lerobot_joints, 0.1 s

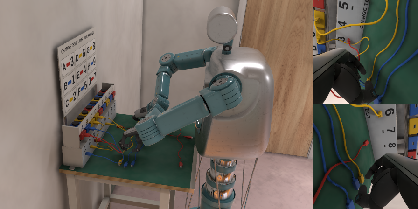R joints 80 22 -117 108 28 -101 88, 442 -182 25, 0 -57 -82, 100 0 0, 10, tips 18 29 106, 18 65 108, 6 43 74. L joints 67 18 -100 103 18 -110 76, 440 133 31, 1 58 -82, -100 1 0, 11, tips 18 -29 107, 17 -65 108, 6 -44 74. Torso joints 318. Base. Camera 155 1277 847, 13 -89 -43, -98 -17 5
{"right_j1.pos": 80.0, "right_j2.pos": 22.3, "right_j3.pos": -116.6, "right_j4.pos": 107.9, "right_j5.pos": 28.2, "right_j6.pos": -101.1, "right_j7.pos": 88.0, "right_grip.pos": 10, "right_thumb_x.pos": 17.7, "right_thumb_y.pos": 29.4, "right_thumb_z.pos": 106.1, "right_index_x.pos": 17.6, "right_index_y.pos": 64.9, "right_index_z.pos": 107.9, "right_middle_x.pos": 6.4, "right_middle_y.pos": 43.3, "right_middle_z.pos": 73.8, "left_j1.pos": 67.1, "left_j2.pos": 17.6, "left_j3.pos": -100.4, "left_j4.pos": 103.1, "left_j5.pos": 18.3, "left_j6.pos": -109.8, "left_j7.pos": 75.7, "left_grip.pos": 11, "left_thumb_x.pos": 17.9, "left_thumb_y.pos": -29.0, "left_thumb_z.pos": 106.7, "left_index_x.pos": 17.4, "left_index_y.pos": -65.3, "left_index_z.pos": 107.8, "left_middle_x.pos": 5.9, "left_middle_y.pos": -43.9, "left_middle_z.pos": 73.9, "t1.pos": 318.2, "forward.pos": 0.0, "left.pos": 0.0, "turn_left.pos": 0.0}

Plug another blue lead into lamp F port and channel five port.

{"right_j1.pos": 78.7, "right_j2.pos": 21.8, "right_j3.pos": -117.1, "right_j4.pos": 106.2, "right_j5.pos": 27.2, "right_j6.pos": -100.0, "right_j7.pos": 88.2, "right_grip.pos": 10, "right_thumb_x.pos": 17.7, "right_thumb_y.pos": 29.4, "right_thumb_z.pos": 106.1, "right_index_x.pos": 17.4, "right_index_y.pos": 65.5, "right_index_z.pos": 108.0, "right_middle_x.pos": 6.4, "right_middle_y.pos": 43.5, "right_middle_z.pos": 73.5, "left_j1.pos": 67.1, "left_j2.pos": 17.6, "left_j3.pos": -100.4, "left_j4.pos": 103.2, "left_j5.pos": 18.3, "left_j6.pos": -109.8, "left_j7.pos": 75.7, "left_grip.pos": 11, "left_thumb_x.pos": 17.5, "left_thumb_y.pos": -28.8, "left_thumb_z.pos": 106.8, "left_index_x.pos": 17.4, "left_index_y.pos": -64.7, "left_index_z.pos": 107.7, "left_middle_x.pos": 5.7, "left_middle_y.pos": -43.2, "left_middle_z.pos": 73.9, "t1.pos": 318.2, "forward.pos": 0.0, "left.pos": 0.0, "turn_left.pos": 0.0}
